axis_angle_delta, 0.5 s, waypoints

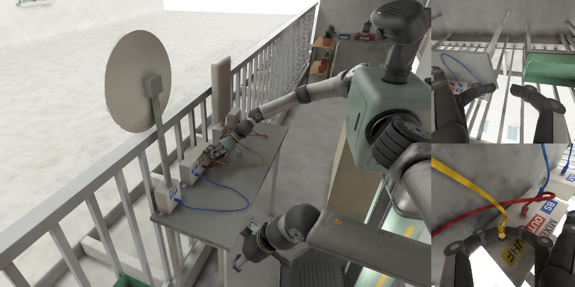R 675 -181 44, 62 48 -61, 13 71 69, 7, tips 0 -16 130, 23 103 128, 0 9 133, -23 104 128. L 443 400 169, 43 -29 -86, 34 93 -14, 22, tips 0 21 129, 23 -101 131, 0 -19 131, -23 -103 129. Base. Camera 386 882 866, 21 -81 -55, -97 -23 -3

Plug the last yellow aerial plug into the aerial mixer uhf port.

right position: 0.8 -0.2 0.1; rotation: -0.07 0.17 -0.98 0.2; gripper: 0.0; thumb: 0.0 1.4 -0.9; index: 0.0 0.0 0.0; middle: 0.0 -2.2 -1.5; ring: 0.0 0.0 0.0
left position: 0.0 0.0 0.0; gripper: 2.2; thumb: 0.0 0.0 0.0; index: 0.0 -0.2 -0.2; ring: 0.0 0.1 0.1
base: 0.0 0.0 0.0
